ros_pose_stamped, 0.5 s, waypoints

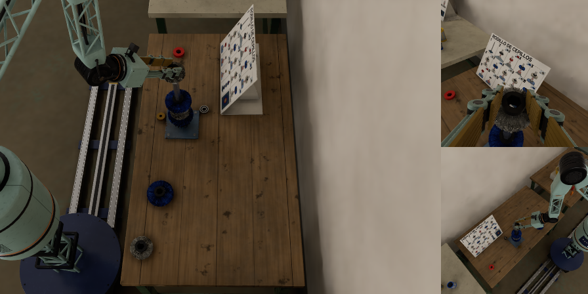R 502 -556 422, 50 -62 -61, -78 -63 1, 44. Base. Camera -522 -760 1712, 47 1 -88, 1 -100 -1
pose: {position: {x: 0.5021, y: -0.5561, z: 0.4225}, orientation: {x: 0.810, y: -0.385, z: 0.398, w: 0.192}}
gripper: {position: 0.0443}
base: {forward: 0.0000, left: 0.0000, turn_left: 0.000}

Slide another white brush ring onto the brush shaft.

pose: {position: {x: 0.5022, y: -0.5566, z: 0.3288}, orientation: {x: 0.809, y: -0.388, z: 0.398, w: 0.193}}
gripper: {position: 0.0347}
